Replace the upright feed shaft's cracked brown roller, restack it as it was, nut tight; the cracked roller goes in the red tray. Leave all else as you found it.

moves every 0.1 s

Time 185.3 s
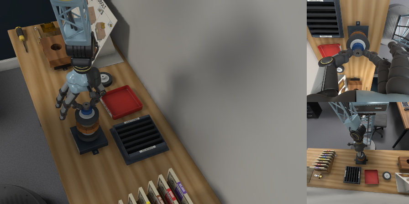C548 R459731456500600500405500469026t500474675i530594676m500523678r470595677e449559403

R500500500500546500500t500494500i500516491m500506499r500517491e493492518
R499500500500546500500t500496501i500517491m500504500r500517491
R499500500500546500500t500499500i500516490r500516490
R500499500500547501500i500513491r500511492
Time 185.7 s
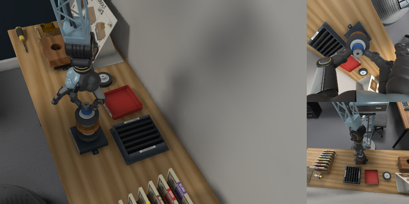C548 R459731456500600500407500536036t500469676i530611668m500528678r470612668e446556411

R500500501500549501500t500501500i500512491r500508493
R501500500500551500500r500510492
R500500500500552500500i500507495
R499499500500553501500
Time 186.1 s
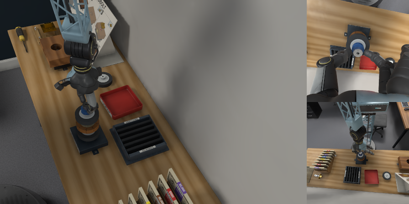C548 R459731456500600500447500585035t500470676i530622659m500528678r470621660e442552422

R500499500500553501500
R500500500500553500500
R500501501500554500500
R500500500500554500500
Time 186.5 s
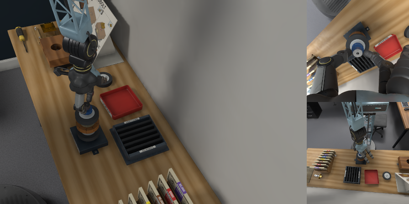C548 R458731457500600500533500595035t500470676i530625657m500528678r470624657e437550432

R501499499500553500500
R500499499500553501500
R500500501501553501500
R500500500500553500500
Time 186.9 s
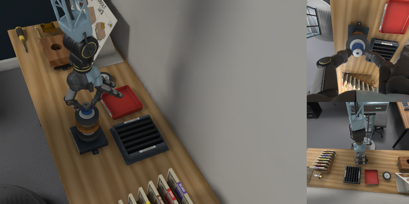C548 R458731456500600500586500552035t500470676i530625657m500528678r470624657e434549439

R500500499500553500500
R499500500500553500500
R499500500500553500500
R500500500500553500500
